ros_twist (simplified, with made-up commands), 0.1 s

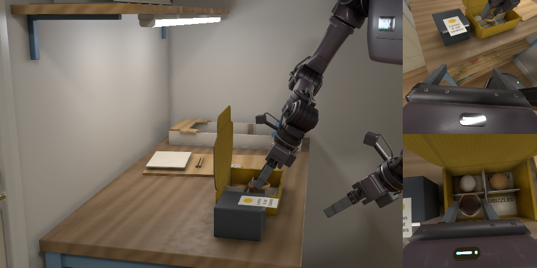R 494 -75 72, 40 -29 -87, -59 -80 0, 56. L 445 207 98, 32 -69 -65, -91 -41 -2, 110. Base. Camera 1147 1045 509, -38 -89 -23, -92 40 0

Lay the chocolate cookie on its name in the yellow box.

right_twist: {linear: {x: 0.004, y: 0.005, z: -0.003}, angular: {x: -0.04, y: 0.01, z: 0.02}}
right_gripper: {position: 0.053}
left_twist: {linear: {x: -0.003, y: -0.004, z: 0.002}, angular: {x: 0.00, y: 0.00, z: 0.00}}
left_gripper: {position: 0.110}
cmd_vel: {linear: {x: 0.000, y: 0.000}, angular: {z: 0.00}}
